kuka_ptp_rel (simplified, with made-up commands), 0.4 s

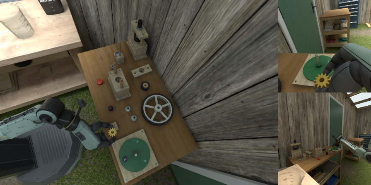R joints 11 3 114 -36 -75 98, 605 -217 915, 68 -9 -73, -14 -99 -1, 19, tips 20 30 149, 20 81 150, 8 54 76, -13 52 67. Torso joints 641. Camera 634 -290 1563, 25 29 -92, 89 -44 11

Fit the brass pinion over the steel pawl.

PTP_REL {A1 9.18, A2 3.80, A3 -9.02, A4 0.82, A5 5.82, A6 0.79}
GRIP(4.0)
SET_thumb({thumb_x 1.7, thumb_y -0.1, thumb_z -0.7})
